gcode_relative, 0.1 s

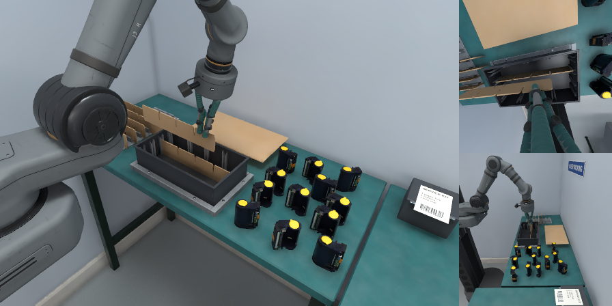R 559 -5 163, 1 23 -97, 49 -85 -19, 7. Base. Camera -11 -466 613, 68 45 -58, 57 -82 4

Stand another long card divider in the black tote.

G91 G1 X-10.7 Y-17.4 Z-0.7 A0.0 B0.0 C0.0 S0.3
